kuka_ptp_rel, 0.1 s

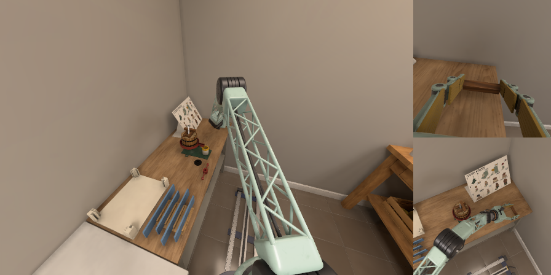R joints 13 66 75 -125 28 -36, 1165 -405 891, 65 -55 -52, -65 -76 -1, 94. Torso joints 155. Base. Head -20 36. Camera 62 180 1601, 76 -28 -58, -34 -94 0

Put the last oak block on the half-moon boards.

PTP_REL {A1 -0.60, A2 -1.88, A3 3.51, A4 -1.72, A5 1.21, A6 2.30}
GRIP(84.6)
